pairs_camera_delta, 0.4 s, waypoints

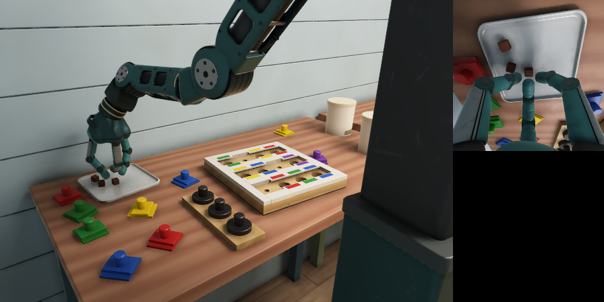R -280 55 862, 1 93 37, 100 -4 8, 19, tips 0 -22 152, 19 11 153, 9 -5 135. Base. Camera 411, 0 -93 -37

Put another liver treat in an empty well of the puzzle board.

position x=+16 y=-2 z=+11 rotation rx=+4.4 ry=+2.1 rz=-5.4 grip=-1 thumb thumb_x=+0 thumb_y=+1 thumb_z=+0 index index_x=+0 index_y=+0 index_z=+0 middle middle_x=+0 middle_y=+0 middle_z=+0 | base forward=+0 left=+0 turn_left=+0.0
